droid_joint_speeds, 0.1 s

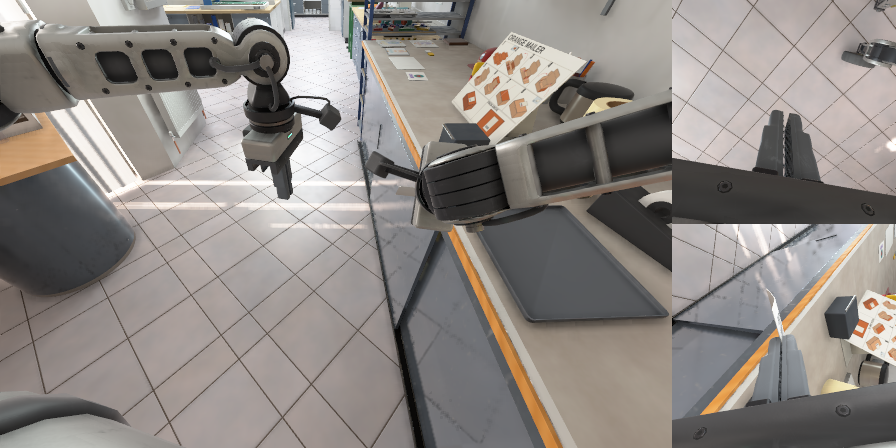R joints 116 18 -122 118 -134 69 23, 498 -39 184, 79 5 -61, 61 4 79, 0. L joints 103 46 -100 101 -81 88 -36, 449 198 172, 0 0 -100, -100 0 0, 4. Torso joints 484. Base. Head 14 46. Camera 118 20 459, 68 17 -72, 25 -97 0

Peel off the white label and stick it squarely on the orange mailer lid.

[0.00, 0.00, 0.00, 0.00, 0.00, 0.00, 0.00, 1.00, 0.00, 0.00, 0.00, 0.00, 0.00, 0.00, 0.00, 0.94, 0.000, 0.000, 0.000, -0.60, 0.00, 0.00]
